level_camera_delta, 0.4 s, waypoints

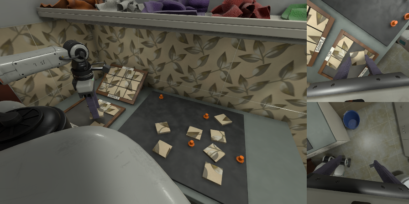R 477 257 -170, 0 100 0, 56 0 -83, 128. L -252 404 455, 0 100 0, 28 0 -96, 55. Base. Head 56 38. Camera 476, 0 62 79, 100 0 0

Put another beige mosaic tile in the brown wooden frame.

R500500500 L443499505500451500492 B500500500
